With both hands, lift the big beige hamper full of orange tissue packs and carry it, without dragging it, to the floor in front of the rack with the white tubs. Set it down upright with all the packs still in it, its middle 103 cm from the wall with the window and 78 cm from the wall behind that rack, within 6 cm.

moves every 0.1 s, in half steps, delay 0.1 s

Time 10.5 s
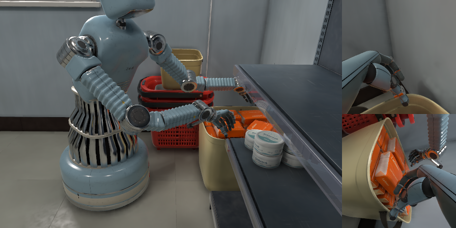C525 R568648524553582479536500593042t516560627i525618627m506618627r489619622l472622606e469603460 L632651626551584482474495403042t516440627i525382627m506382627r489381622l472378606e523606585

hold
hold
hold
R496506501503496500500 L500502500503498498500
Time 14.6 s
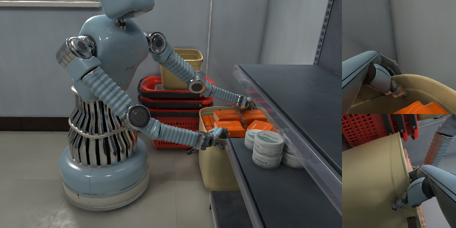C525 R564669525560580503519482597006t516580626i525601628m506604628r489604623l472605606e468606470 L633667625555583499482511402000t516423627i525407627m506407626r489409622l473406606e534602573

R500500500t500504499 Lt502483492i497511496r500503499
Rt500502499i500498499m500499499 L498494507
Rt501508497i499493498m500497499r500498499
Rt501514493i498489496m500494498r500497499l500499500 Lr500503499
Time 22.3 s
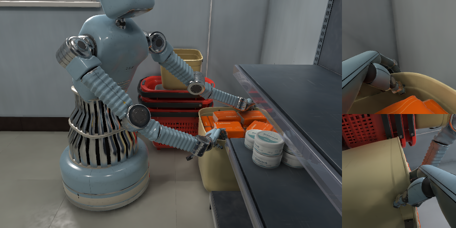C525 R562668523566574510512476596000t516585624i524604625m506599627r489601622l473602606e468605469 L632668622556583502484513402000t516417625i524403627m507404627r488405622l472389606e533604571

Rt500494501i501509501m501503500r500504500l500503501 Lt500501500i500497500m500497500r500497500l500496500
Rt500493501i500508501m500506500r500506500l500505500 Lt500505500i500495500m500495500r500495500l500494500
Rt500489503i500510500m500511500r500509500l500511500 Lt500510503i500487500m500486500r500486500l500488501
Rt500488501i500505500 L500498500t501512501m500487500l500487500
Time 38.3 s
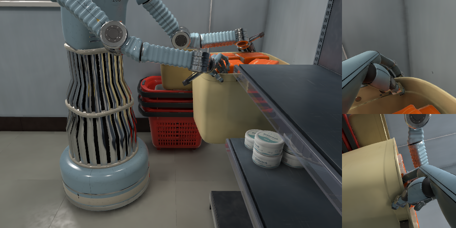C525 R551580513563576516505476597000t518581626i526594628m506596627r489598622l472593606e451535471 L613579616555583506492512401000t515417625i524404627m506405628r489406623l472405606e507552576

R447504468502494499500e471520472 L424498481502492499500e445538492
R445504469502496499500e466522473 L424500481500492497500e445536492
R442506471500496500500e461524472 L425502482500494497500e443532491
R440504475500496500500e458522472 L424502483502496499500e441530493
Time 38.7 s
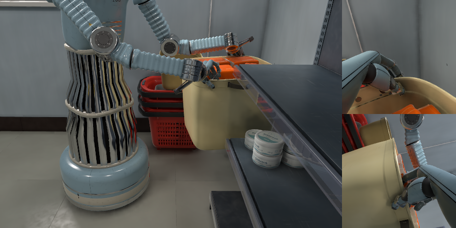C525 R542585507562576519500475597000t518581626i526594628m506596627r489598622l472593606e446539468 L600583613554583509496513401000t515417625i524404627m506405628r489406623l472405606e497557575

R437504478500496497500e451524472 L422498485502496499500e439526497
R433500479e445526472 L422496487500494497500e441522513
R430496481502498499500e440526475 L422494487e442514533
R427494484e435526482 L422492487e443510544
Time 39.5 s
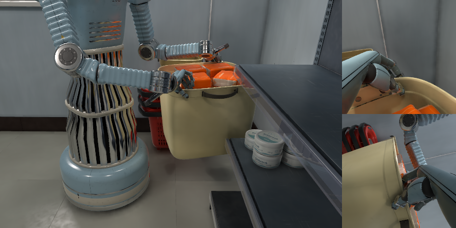C525 R512592499562576521497476597000t518581626i526594628m506596627r489598622l472593606e414552459 L567590606555583511500513401000t515417625i524404627m506405628r489406623l472405606e469563589

R418486503502508499500e411514493 L444486490500506500500e459492539
R418486508500508497500e409510497 L451484490502508499500e465490537
R419484510500510497500e407508504 L460484488502510499500e471488538
R420482514502514499500e405504511 L471484485499512498500e473490531
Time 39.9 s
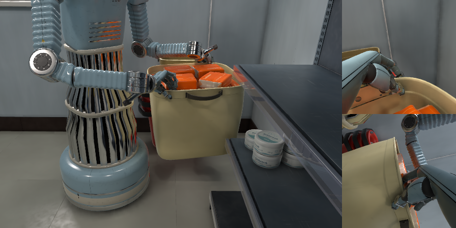C525 R497593499563576517503476597000t518581626i526594628m506596627r489598622l472593606e399554459 L557591604555583508495513401000t515417625i524404627m506405628r489406623l472405606e462562595

R419484517502516499500e401500516 L480484480499516498500
R422484520500518497500e402494523 L489484473500518500500
R429484517500520497500e407490527 L499484466500520500500
R439482512502520496500e415486528 L508482455500522497500
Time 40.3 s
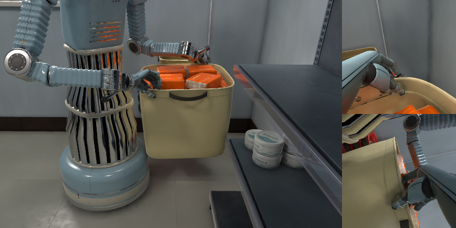C525 R481593502564576509515476596000t518581626i526594628m506596627r489598622l472593606e377555463 L553591599555583501483513402000t515417625i524404627m506405628r489406623l472405606e457560600

R445484505500520497500e425482528 L513482445500520497500
R452484494500520497500e437480523 L517482437499518498500
R461484482502518499500e448480518 L513484432500516500500
R465484474502514499500e460480513 L510482429502514499500
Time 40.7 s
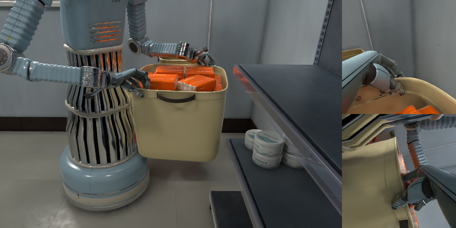C525 R470593503565576499530476592000t518581626i526594628m506596627r489598622l472593606e360552470 L557591586555583492467513406000t515417625i524404627m506405628r489406622l472405606e459560599

R468482469500512497500e465478507 L506482427500512497500
R469486463499510498500e470480503 L502482428499512498500
R468488459500510500500e473480501 L495484428499510498500
R468486456500510500500e476480498 L492484428499508498500e517508467
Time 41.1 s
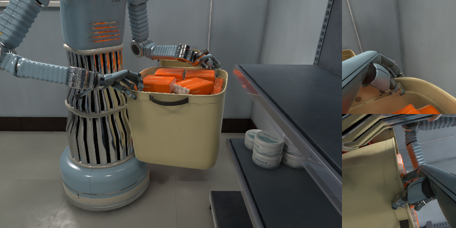C525 R464592495565576493538476589000t518581626i526594628m506596627r489598622l472593606e352548472 L559591570554583487458513410000t515417625i524404627m506405628r489406623l472405606e463563593

R468486452499508498500e478480497 L489484427500508500500e530504474
R468486452500508497500e481482495 L486484427500506500500e529504472
R466486450502508499500e482482494 L485482428499506498500e519506462
R465486449500506500500e484482492 L482482428499506498500e510506454
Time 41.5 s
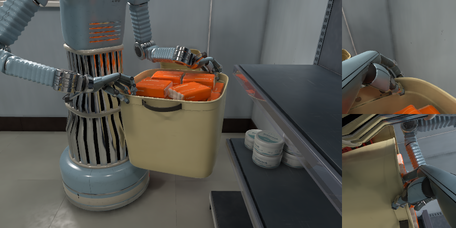C525 R458593485565576489544475587000t518581626i526594628m506596627r489598622l472593606e347544473 L557591553553583484453513413000t515417625i524404627m506405628r489406622l472405606e468564586

R465486449499506498500e485482494 L480484429502506499500e506506452
R465486449499508498500e485482494 L479484428500506500500e506504452
R464486450500508500500e487482493 L478484429499504498500
R464486450500506500500e488484494 L478484429499504498500
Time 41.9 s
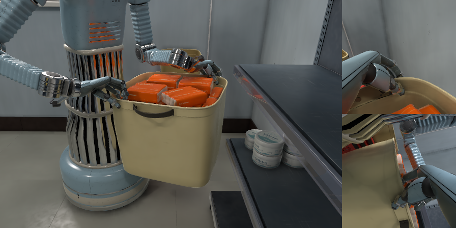C525 R452593473564575486547476585000t518581626i526594628m506596627r489598622l472593606e344541472 L554591537552583481449513415000t515418625i524404627m506405628r489406623l472405606e470566576

R462486451500506500500e491486495 L478484429500506500500
R463486453500508500500e488484494 L478484429500506500500
R462486454500508500500e488484494 L479484430499506498500
R463486455499508498500e489486496 L478484429499508498500
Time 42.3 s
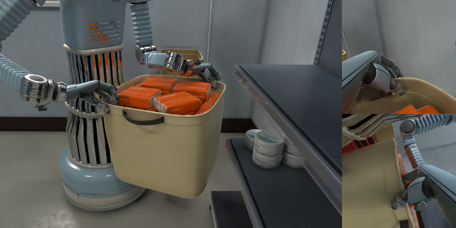C525 R445593461563576484551475582000t518581626i526594628m506596627r489598622l472593606e341539471 L550591521551583479445513417000t515418625i524404627m506405628r489406622l472405606e470566565

R462486458499508498500e490486497 L479484430499508498500
R462488461500510500500e490486497 L479486430499508498500
R462488461500510500500e489488499 L480486429500508500500
R463488465499510498500e490490500 L480486429500510500500e520488457
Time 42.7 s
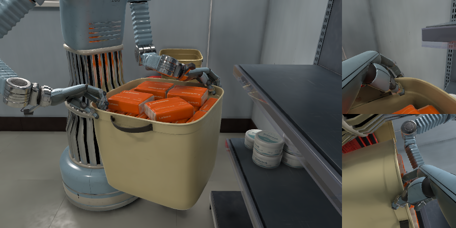C525 R438593451562576480556475579000t518581626i526594628m506596627r489598622l472593606e340537471 L546591505550583476441513421000t514418625i524404627m506405628r489406622l472405606e471564554

R464490470499512498500e488490504 L482488431499510498500e525486460
R462492474500512500500e491492507 L483492432497510500500e521484458
R462498477500512500500e490494510 L482496431498512501500e521484458
R462500481499514498500e488494514 L482496431500514500500e522482457
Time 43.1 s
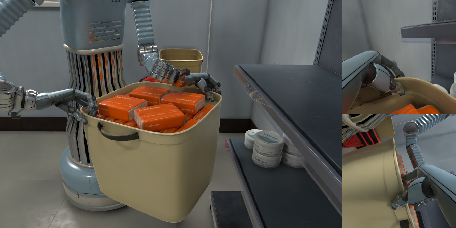C525 R431594443560576476561475575000t518581626i526594628m506596627r489598622l472593606e338536473 L542593488548583472435513425000t514418625i524404627m506405628r489406622l472405606e475561544

R461504489499516498500e486496518 L481500434500514500500e524480459
R459504494499516498500e486498524 L480502432497514500500e518478458
R459504499500518500500e485498529 L478504433497516500500e518478458
R458504505498518501500e481496535 L477502434500518500500e519476460
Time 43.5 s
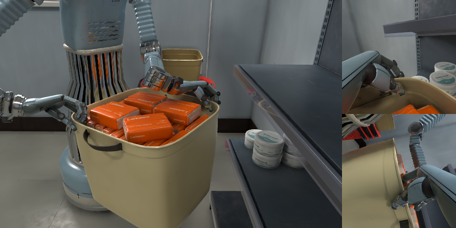C525 R422599439557575468570475567000t518581626i526594628m506596627r489598622l472593606e335536479 L538597470545583467427513433000t514418625i524404627m506405628r489406622l472405606e480555532

R457504516498518501500e480496543 L474502437500520500500e518474458
R458502520499520498500e480494549 L472502438498520501500e514474459
R457502526499522498500e481496558 L469502441498520501500e509474460
R459502529500520500500e489504564 L468500446500520500500e506478462
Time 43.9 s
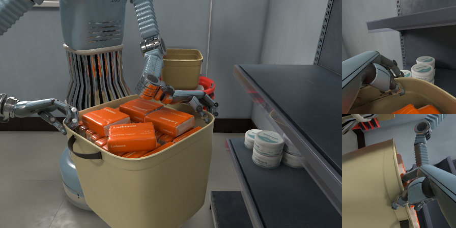C525 R415602440553576461578476558000t518581626i526594628m506596627r489598622l472593606e332536487 L534601457541583462419513443000t514418625i524404627m506405628r489406622l472405606e482551526

R466500529500518500500 L472498458500518500500e503482468
R476498524499514498500 L478494469498514501500e502486476
R484494518499508498500 L485490481498508501500e502492483
R490490513500504500500 L491488492e504496489
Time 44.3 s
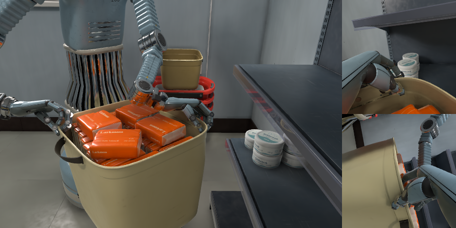C525 R408606445547576455585476547000t518581626i526594628m506596627r489598622l472593606e331536499 L528604447535583457412513454000t514418625i524404627m506405628r489406622l472405606e482546519

R495488509 L496486498500502500500e506500495
Le503502500
hold
hold
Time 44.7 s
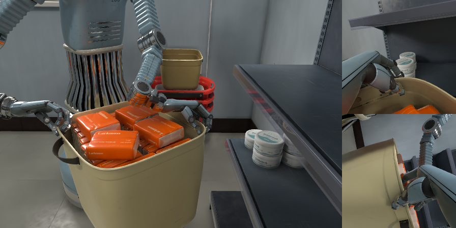C525 R407606446546576454586476546000t518581626i526594628m506596627r489598622l472593606e331536501 L527605445534583456411513456000t514418625i524404627m506405628r489406622l472405606e482545517

hold
R495488506e505510509 L496488505e504508499
R495496506e508520524 L496498505e506524511
R495508506e512532526 L496510505e503542513
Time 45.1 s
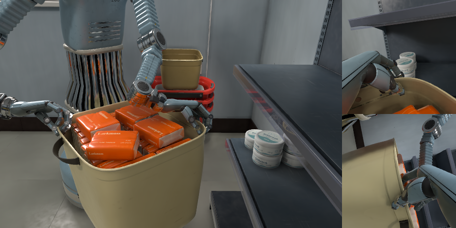C525 R407607446546576454585475546000t518581626i526594628m506596627r489598622l472593606e333539503 L527605445534583456411513456000t514418625i524404627m506405628r489406622l472405606e482547518

R496518505e517542525 L498520504e501554512
R496528505e520550522 L498526501e500558510
R496536505500500500500e522552518 L497536502500500500500e498560507
R496540505e521552514 L497540502e496558505
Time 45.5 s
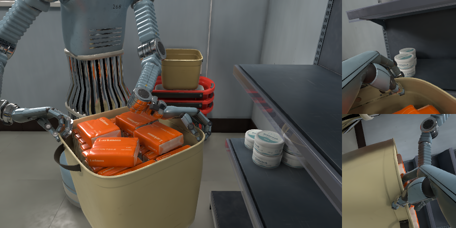C525 R406614446546576454585476546000t518581626i526594628m506596627r489598622l472593606e337548506 L527613446533584456411513456000t514418625i524404627m506405628r489406622l472405606e481556519

R496532505e517544512 L497532502e498558507
R496526505e511538511 L497524502e502558509
R496524505500502500500e510536510 L497522502e502556509
R496524505e510534510 L497524502e502556509
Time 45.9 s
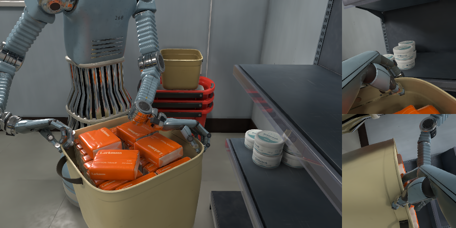C525 R406626446546576455586476546000t518581626i526594628m506596627r489598622l472593606e342561508 L527625446533584457411512456000t514418625i524404627m506405628r489406622l472405606e480571520

R496526505e509536508 L498522501e502556509
R497526502e511536507 L498524504e501558507
R498528504e512538506 L498526504e499556508
R496524505e508534507 L498522501e501554507
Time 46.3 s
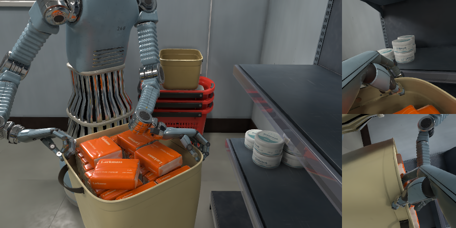C525 R406634446545577455586476545000t518581626i526594628m506596627r489598622l472593606e345568508 L527633446533584457411512456000t514418625i524404627m506405628r489406623l472405606e480581521

R496524505e508534507 L498520501e499554506
R496524505e511534507 L498522504e498554507
R495526504e512536506 L497524502e495554506
R497526502e512536506 L498524501e494554505
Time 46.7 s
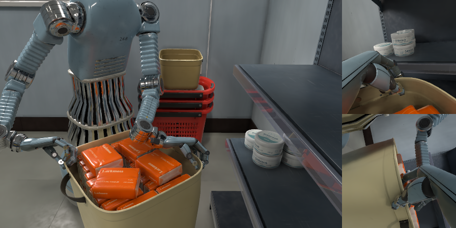C525 R406643447545577455586476545000t518581626i526594628m506596627r489598622l472593606e348577508 L527642446533584457411512456000t514418625i524404627m506405628r489406623l472405606e480592522

R498526504e512536506 L500522503e492554506
R498524504499500498500e512534506 L500518503e492552506
R497524502e512534506 L498518501e489550506
R497520502e512534509 L498516501e488550504
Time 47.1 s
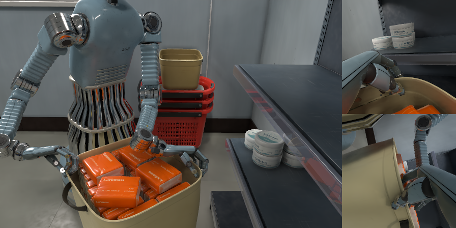C525 R406653446546576455586476546000t518581626i526594628m506596627r489598622l472593606e352589508 L527652446533584457411512456000t514418625i524404627m506405628r489406623l472405606e478607522

R498512504e510530510 L498506501498500497500e488552507
R500500503498500497500e512526506 L500492500e486534501
Le488510497
R497484502 L498478501
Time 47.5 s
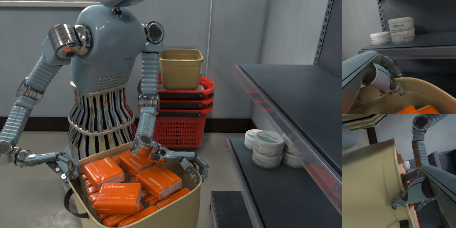C525 R407658446546576455585475546000t518581626i526594628m506596627r489598622l472593606e355594509 L527657445533584456411512456000t514418625i524404627m506405628r489406623l472405606e476614523

hold
L498486504
hold
hold
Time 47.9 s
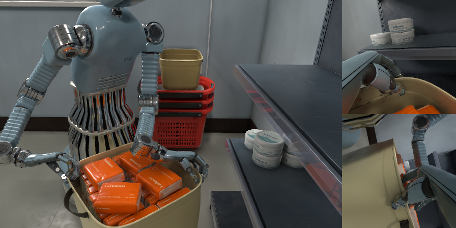C525 R407657446547576454585475546000t518581626i526594628m506596627r489598622l472593606e355594509 L527656445533583456411512456000t514418625i524404627m506405628r489406623l472405606e476614523

R496492505 L498490504
R496500505 L498498504
R497506502 L498504504e509500493
R497506502 L498504501e515498491
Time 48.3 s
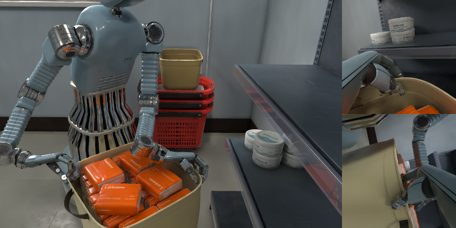C525 R407660446547576454585475546000t518581626i526594628m506596627r489598622l472593606e356596508 L527658445533583456411513456000t514418625i524404627m506405628r489406623l472405606e477613522

R498504504 L500502503e512500493
R496502505 L498502504e511500494
R495500504 L498498504e511500494
R495498504 L498496504e509500495
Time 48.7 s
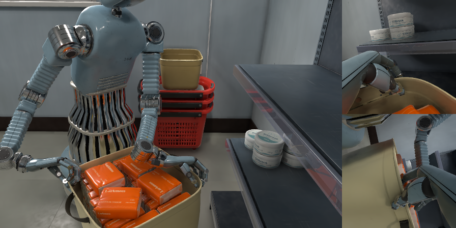C525 R407663446547576454585475546000t518581626i526594628m506596627r489598622l472593606e357597507 L527662445534583456411513456000t514418625i524404627m506405628r489406623l472405606e479613521

R495498504 L496496505e509502495
R496500505 L497494502e509500495
R496502505 L497494502e508502494
R495502506 L497494502e508502494
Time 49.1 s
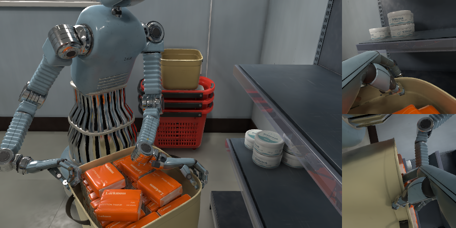C525 R407664446547575454585475546000t517581626i526594628m506596627r489598622l472593606e357597506 L527664445534583456411513456000t515418625i524404627m506405628r489406622l472405606e481612521

R495502506 Le506502498
hold
hold
R495502506 L495494504
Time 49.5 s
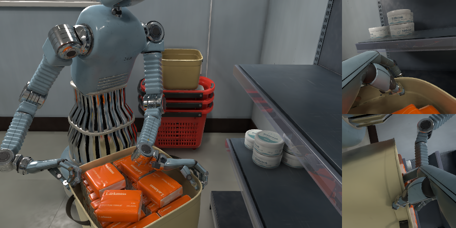C525 R407664446547575454585475546000t517581626i526594628m506596627r489598622l472593606e357598506 L527664445534583456411513456000t515417625i524404627m506405628r489406622l472405606e483612520

R495504506 L495498504e505502494
L495500504e508500491
L496504505500498500500e507500492
Le505502496
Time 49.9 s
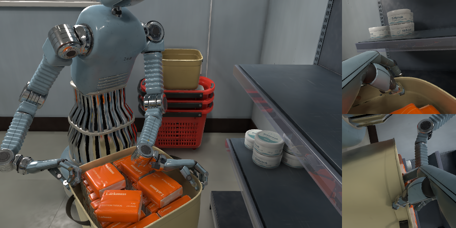C525 R407664446547575454585475546000t517581626i526594628m506596627r489598622l472593606e357598506 L527665445534583456411513456000t515417625i524404627m506405628r489406622l472405606e484611519

hold
hold
hold
R497488502500500500500 L498486504500500500500
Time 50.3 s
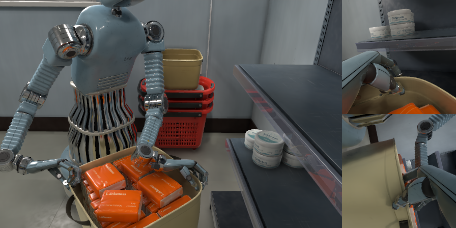C525 R407664446547575454585475546000t517581626i526594628m506597627r489598622l472593606e357598506 L527665445535583456411514456000t515417625i524404627m506404628r489406622l472405606e485612519

hold
hold
hold
L498488501
